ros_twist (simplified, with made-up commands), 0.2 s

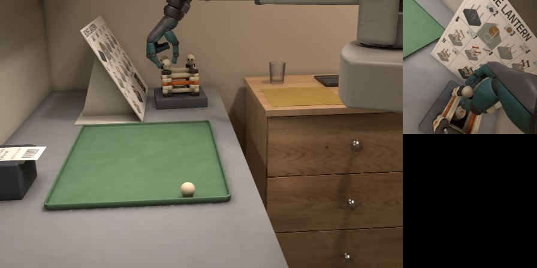R 717 -244 143, -19 -12 -98, 85 48 -22, 33, tips 15 23 122, 24 71 123, 7 71 123, -9 31 78, -18 32 70. Base. Camera -7 1170 431, 38 -87 -31, -92 -39 -2

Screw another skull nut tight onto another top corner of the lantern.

twist: {linear: {x: 0.000, y: 0.002, z: 0.003}, angular: {x: -0.01, y: 0.01, z: 2.20}}
gripper: {position: 0.033}
thumb: {thumb_x: 0.000, thumb_y: 0.000, thumb_z: 0.000}
index: {index_x: 0.000, index_y: 0.000, index_z: 0.000}
middle: {middle_x: 0.000, middle_y: 0.000, middle_z: 0.000}
ring: {ring_x: 0.000, ring_y: 0.000, ring_z: 0.000}
little: {little_x: 0.000, little_y: 0.000, little_z: 0.000}
cmd_vel: {linear: {x: 0.000, y: 0.000}, angular: {z: 0.00}}
